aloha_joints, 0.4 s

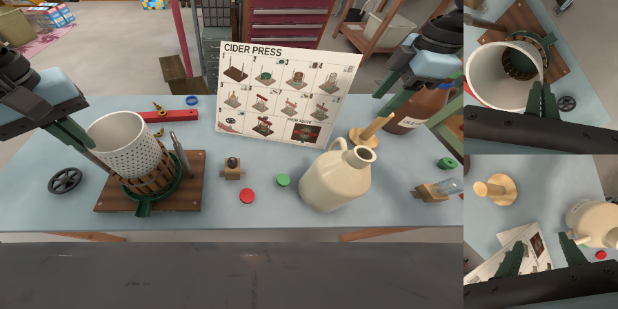R joints 137 59 -93 95 100 -100 -36, 522 -361 997, 0 0 -100, -96 29 0, 60. L joints -16 117 63 127 113 -89 100, 392 284 1003, 0 -1 -100, -65 76 -1, 4. Torso joints 360. Base. Head 0 56. Camera 201 0 1248, 56 0 -83, 0 -100 0
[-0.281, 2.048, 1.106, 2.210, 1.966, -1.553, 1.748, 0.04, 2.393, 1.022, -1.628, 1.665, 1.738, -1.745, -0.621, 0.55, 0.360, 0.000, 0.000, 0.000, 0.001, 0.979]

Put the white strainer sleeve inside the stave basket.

[-0.394, 2.029, 1.054, 2.267, 1.827, -1.449, 1.781, 0.00, 2.391, 1.023, -1.629, 1.666, 1.737, -1.743, -0.621, 0.55, 0.361, 0.000, 0.000, 0.000, -0.001, 0.979]
